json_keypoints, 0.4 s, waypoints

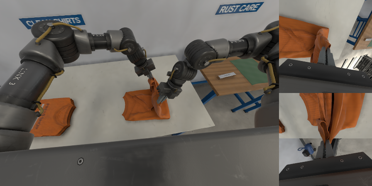R 359 -141 246, -17 36 -92, 7 -92 -38, 5. L 543 -117 244, 4 -45 -89, 7 -89 46, 3. Base. Head -5 58. Camera 119 -6 734, 53 -5 -85, -9 -100 0
{"right": {"points": [379.1, -184.1, 355.8, 358.1, -129.5, 250.3, 359.8, -152.2, 241.1]}, "left": {"points": [538.7, -62.2, 351.3, 543.7, -127.0, 249.8, 542.1, -106.4, 239.2]}, "base": [0.0, 0.0, 0.000], "head": [-0.088, 1.013]}

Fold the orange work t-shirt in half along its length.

{"right": {"points": [366.8, -204.3, 355.9, 349.0, -150.0, 249.8, 349.5, -170.3, 241.6]}, "left": {"points": [535.4, -91.9, 351.5, 536.5, -155.8, 249.4, 536.1, -136.6, 239.6]}, "base": [0.0, 0.0, 0.040]}
